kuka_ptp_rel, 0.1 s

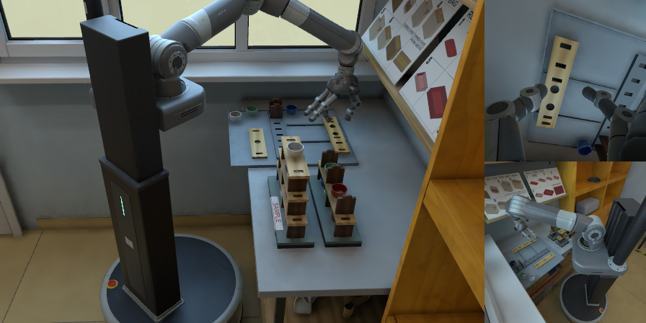R joints -4 69 -52 74 28 76 137, 638 -297 130, -10 -5 -99, -86 50 6, 58, tips 0 -42 176, 30 124 157, 0 39 178, -30 122 159. Torso joints 861. Base. Camera -738 -1117 1015, 59 57 -58, 70 -71 1

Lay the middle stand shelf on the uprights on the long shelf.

PTP_REL {A1 -0.15, A2 1.52, A3 0.45, A4 -0.55, A5 3.14, A6 -1.61, A7 3.16}
GRIP(57.4)
